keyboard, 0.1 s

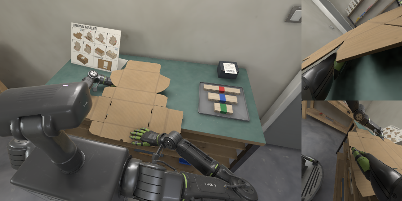R -42 812 409, -19 98 2, -80 -16 58, 28, tips 56 104 74, 26 140 101, 5 153 102, -17 145 97, -40 123 82. L -207 800 830, 44 90 6, -90 44 1, 28, tips 55 -104 74, 27 -141 101, 5 -153 102, -18 -145 97, -39 -121 88. Base. Camera 1564, -1 73 68, 100 2 0

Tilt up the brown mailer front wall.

R> a4 r16 w9 k1 e2 x1
